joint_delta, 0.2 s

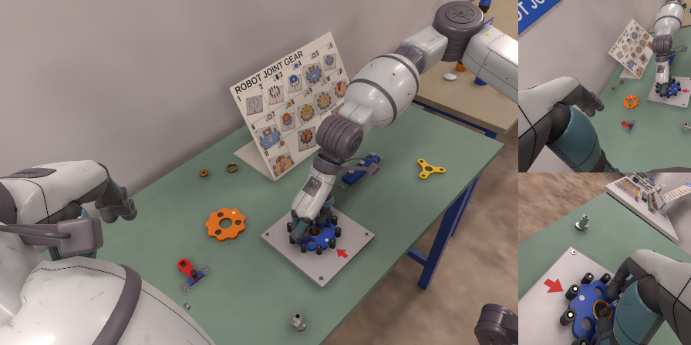R joints 141 29 -106 110 96 -42 5, 652 118 26, 0 -2 -100, 25 97 -1, 21, tips 24 29 133, 25 87 135, 8 54 90. L joints 149 60 -56 61 104 -115 -35, 669 560 479, 0 0 -100, -61 79 0, 119, tips 21 14 152, 30 -130 154, 6 -130 154. Torso joints 280. Base. Camera 380 644 820, 45 -56 -70, -83 -55 -9

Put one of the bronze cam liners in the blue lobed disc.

R537483496508489504572495t500504499i501496498m500500499 L502500500499500499500500t500500500 T499 B500500500
